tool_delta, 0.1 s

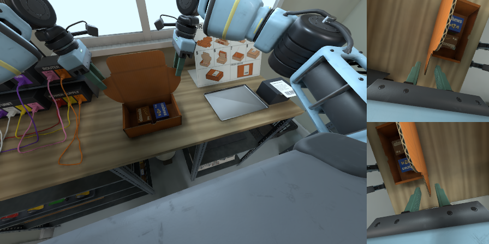R -25 269 467, -24 97 -7, -27 0 96, 36. L -293 268 380, 23 97 9, 34 1 -94, 36. Base. Head -18 53. Camera 447, 0 80 60, 100 0 0

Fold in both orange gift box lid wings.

R500499506500500500500 L500502507500500500500 B500500500 E500500
